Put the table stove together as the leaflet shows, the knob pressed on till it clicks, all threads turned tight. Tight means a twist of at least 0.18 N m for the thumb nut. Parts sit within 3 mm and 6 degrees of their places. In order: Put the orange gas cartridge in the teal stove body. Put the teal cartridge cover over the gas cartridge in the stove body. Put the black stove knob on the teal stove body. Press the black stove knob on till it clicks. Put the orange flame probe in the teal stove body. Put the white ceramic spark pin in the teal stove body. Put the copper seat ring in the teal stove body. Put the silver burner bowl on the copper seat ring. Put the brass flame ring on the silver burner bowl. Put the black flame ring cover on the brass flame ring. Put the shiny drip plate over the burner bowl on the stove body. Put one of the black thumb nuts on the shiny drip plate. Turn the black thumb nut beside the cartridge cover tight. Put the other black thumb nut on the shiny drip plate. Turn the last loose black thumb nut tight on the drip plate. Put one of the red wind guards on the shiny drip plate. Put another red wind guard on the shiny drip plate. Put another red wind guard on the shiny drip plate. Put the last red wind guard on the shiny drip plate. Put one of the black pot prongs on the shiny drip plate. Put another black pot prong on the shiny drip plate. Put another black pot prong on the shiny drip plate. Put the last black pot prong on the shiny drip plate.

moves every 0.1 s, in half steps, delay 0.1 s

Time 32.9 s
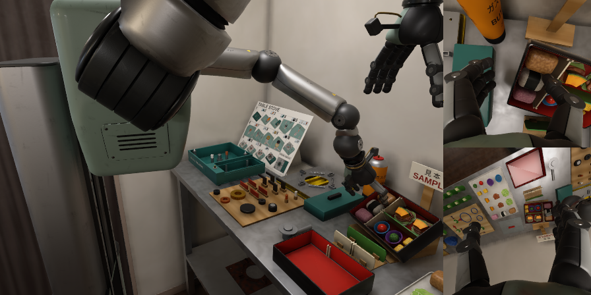C521 R589527389500600500481500598126t500425645i523574647m500574647r477574647e537447331 L618623455550584523545498411080t500552645i523453647m500453647r477453647e535522482

Lt500495500
hold
Lt500495500
hold
L497496502
L490484499t500495501
L481470496
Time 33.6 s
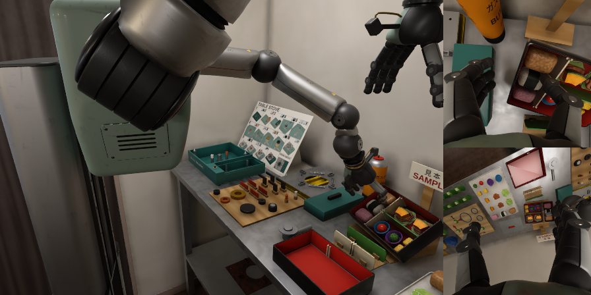C521 R589527389500600500481500598126t500425645i523574647m500574647r477574647e537447331 L617622455550584523545498411076t500548645i523453647m500453647r477453647e534521482

L476460499501502494500t500499500
L477460512505506485500t500502500
L483470530506512477500
L490484544509518470500
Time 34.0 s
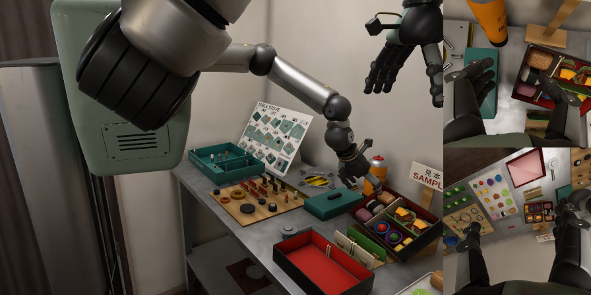C521 R589527389500600500481500598126t500425645i523574647m500574647r477574647e537447331 L614614457559577523540497409076t500547645i523453647m500453647r477453647e531516491

L496492553509520466500
L494496554509520466500t500501500e456502564
L493502552509518466500e465504546
L489510550511518465500e482502521
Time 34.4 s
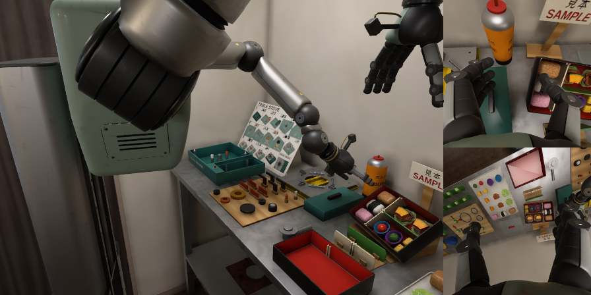C521 R589527389500600500481500598126t500425645i523574647m500574647r477574647e537447331 L613613467577561519528495404077t500548645i523453647m500453647r477453647e524515502

L489514545509518466500e496518505
L487520539507520467500e485552510
L487524539509520466500e467590519
L485526543509518466500e464602511
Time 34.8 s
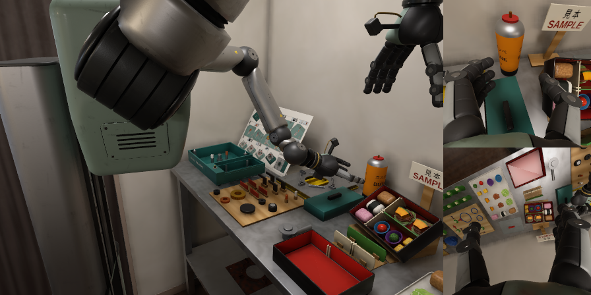C521 R589528389500600500481500598126t500425645i523574647m500574647r477574647e537447331 L611617479592537510512497401077t500548645i523453647m500453647r477453647e518525507

L488520536508514471500e475584497
L490512525505512478500e483564492
L495506510503508486500e490542492
Le498520494
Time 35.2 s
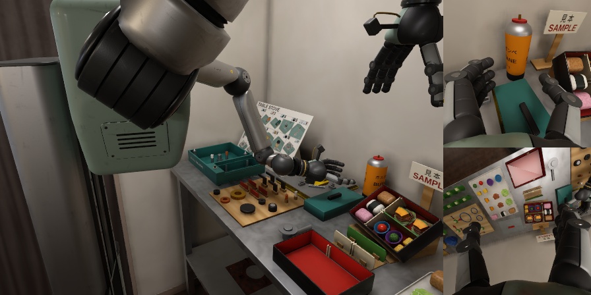C521 R589527390500600500481501598126t500425645i523574647m500574647r477574647e537447331 L609621485598521503504500400077t500548645i523453647m500453647r477453647e513538507

hold
L499498498
hold
L512500500499500498500
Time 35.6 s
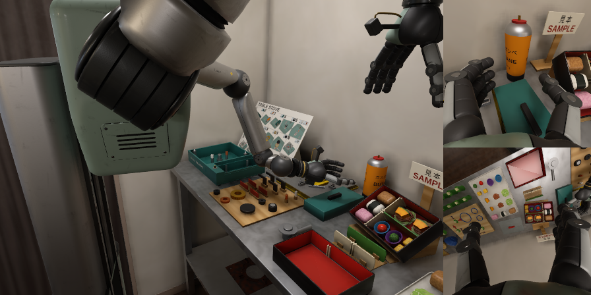C521 R589527389500600500481500598126t500425645i523574647m500574647r477574647e537447331 L610621485598521503503500400077t500548645i523453647m500453647r477453647e513538507

L533502500
L554506499e504528481
L565508501
L567510504
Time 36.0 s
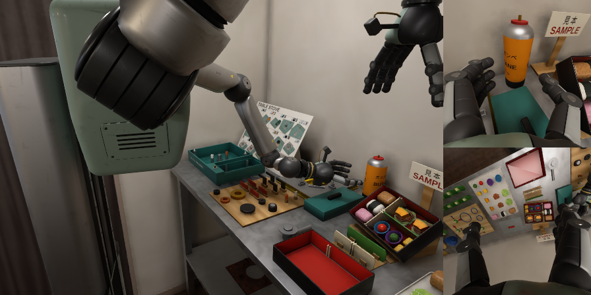C521 R589527389500600500481500598126t500425645i523574647m500574647r477574647e537447331 L620623486598520503503499400077t500548645i523453647m500453647r477453647e514543503

L569508501
L559508500
L545504500
L526502500
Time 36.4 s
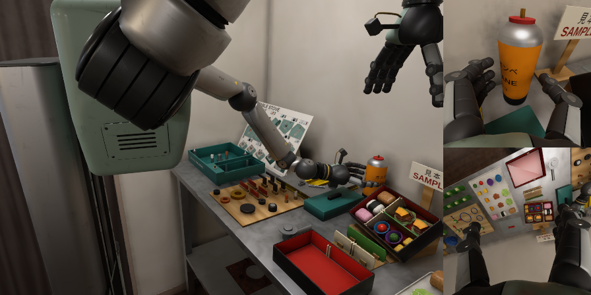C521 R589527389500600500481500598126t500425645i523574647m500574647r477574647e537447331 L634625486598520503503499400077t500548645i523453647m500453647r477453647e518549494

L508498497
hold
L497496499
hold
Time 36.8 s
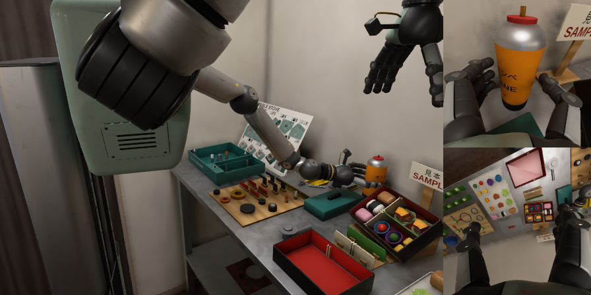C521 R589527389500600500481500598126t500425645i523574647m500574647r477574647e537447331 L635625486598520503503499400077t500548645i523453647m500453647r477453647e519549493

L499498498499500498500
L498496497t500497500i500504500m500504500r500504500
Lt500496500i500505500m500505500r500505500
Li500505500m500505500
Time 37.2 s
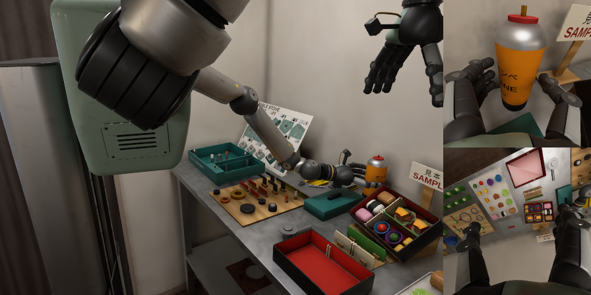C521 R589527389500600500481500598126t500425645i523574647m500574647r477574647e537447331 L635625486598520503503498400073t500547645i523456647m500456647r477456647e518550493

Lt500497500i500505500m500505500r500505500
Lt500497500i500505500m500505500r500505500
Lt500496500i500505500m500505500r500505500
Lt500496500i500505500m500505500r500505500
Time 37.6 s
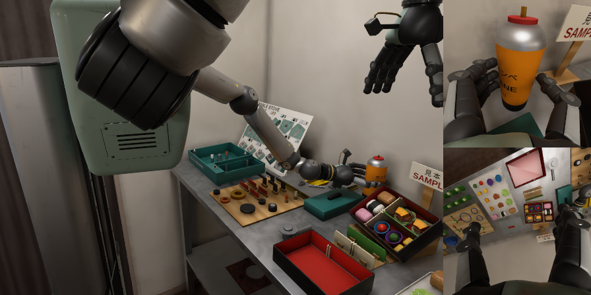C521 R589527389500600500481500598126t500425645i523574647m500574647r477574647e537447331 L635625486598520503503498400064t500543645i523461647m500461647r477461647e518550493

Lt500496500i500501500m500505500r500505500
Lt500495500i500499500m500501500r500505500
Lt500500499m500499500r500505500
Lt500492498i500505499m500505499r500504499
Lt500476495i500513498m500514498r500512498
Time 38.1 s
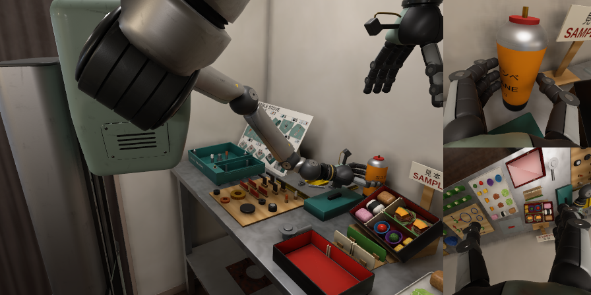C521 R589527389500600500481500598126t500425645i523574647m500574647r477574647e537447331 L635625486598520503503498400061t500542645i523461647m500462647r477465647e518550493

Lt500462488i500520496m500520496r500519495
Lt500460487i500521496m500521496r500521495
Lt500460486i500522496m500523495r500523495
Lt500460486
hold
Li500522495
hold
L497482499
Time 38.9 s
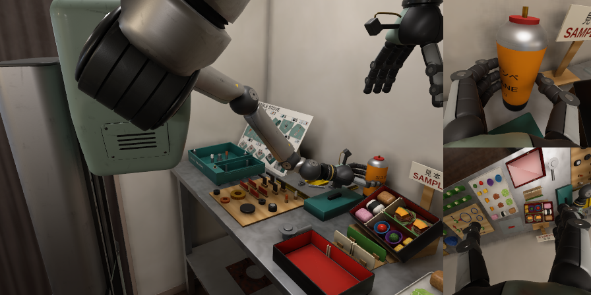C521 R589527389500600500481500598126t500425645i523574647m500574647r477574647e537447331 L635625486598520503503498400056t500539644i523464646m500465646r477466647e519550493

L497456499
L497432502497498499500
L489420502494498502500
L475434509484496505500
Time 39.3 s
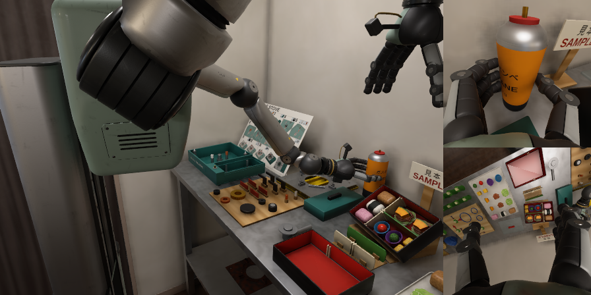C521 R589527390500600500481500598126t500425645i523574647m500574647r477574647e537447331 L635616487598520504504497400056t500539644i523464646m500465646r477466647e518539501

L460458519469492508500
L443480530454486513500
L429484538441482516500
L417488541434476519500
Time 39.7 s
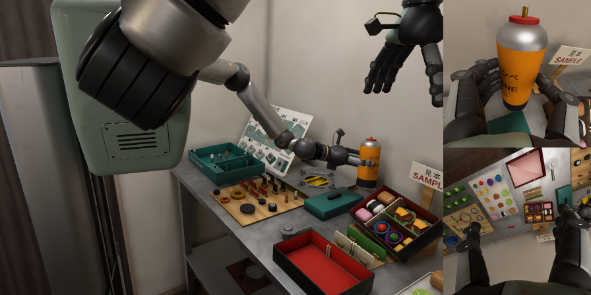C521 R589527389500600500481500598126t500425645i523574647m500574647r477574647e537447331 L625608492595530505513472405056t500539644i523464646m500465646r477466647e507529516

L414492544432472520500e412482563
L412494545432468520500
L412496545434464519500
L417494541436462519500
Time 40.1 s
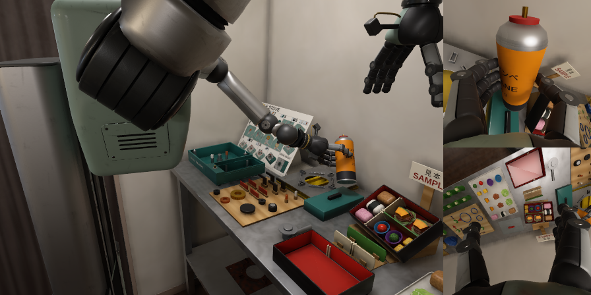C521 R589527390500600500481500598126t500425645i523574647m500574647r477574647e537447331 L607607502588546506539434436056t500539644i523464646m500465646r477466647e487525528

L417496544438460518500
L417496544440456517500
L414498544441454519500
L416496542445452519500
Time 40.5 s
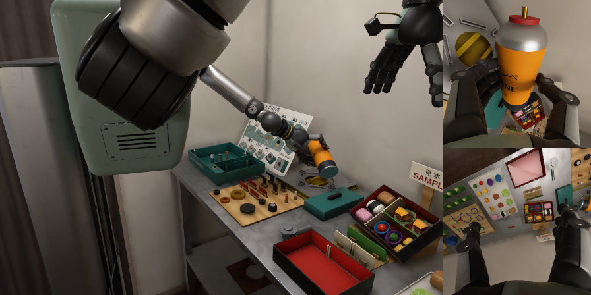C521 R589527389500600500481500598126t500425645i523574647m500574647r477574647e537447331 L591607511580560507560422479056t500539644i523464646m500465646r477466647e474521533

L417500544447448517500
L417504544450446518500
L417508544451444520500
L417510544453442519500
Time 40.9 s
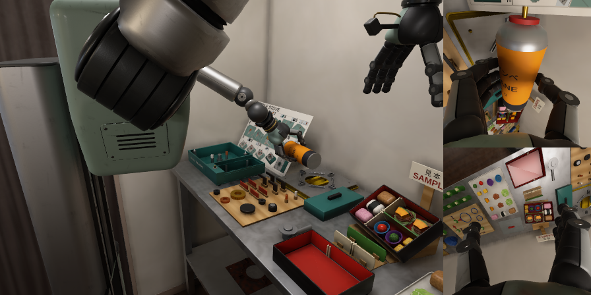C521 R589527390500600500481500598126t500425645i523574647m500574647r477574647e537447331 L571609522566575508566437540056t500539644i523464646m500465646r477466647e457516536

L417510544456440516500
L416510542460438516500
L417510544461436518500
L417510544464434518500
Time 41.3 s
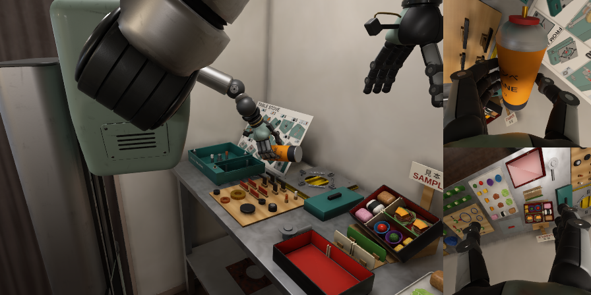C521 R589527390500600500481500598126t500425645i523574647m500574647r477574647e537447331 L552612532551586509544466583056t500539644i523464646m500465646r477466647e448514536

L417508544469432518500
L416510542471430518500
L418510543475430516500
L420508542479432516500
